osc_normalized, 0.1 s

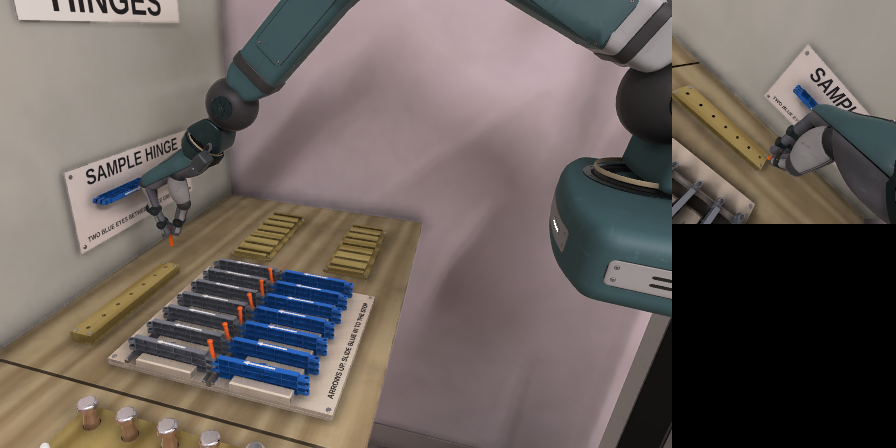R 717 130 94, 1 0 -100, 98 17 1, 0, tips 15 38 124, 24 50 126, 6 52 125. Base. Camera 215 647 414, 34 -85 -41, -92 -39 4

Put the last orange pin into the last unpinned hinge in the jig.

[-0.132, -0.030, 0.018, 0.001, 0.004, -0.008, 0.99, 0.000, 0.000, 0.000, 0.000, 0.000, 0.000, 0.000, 0.000, 0.000, 0.000, 0.000, 0.000]
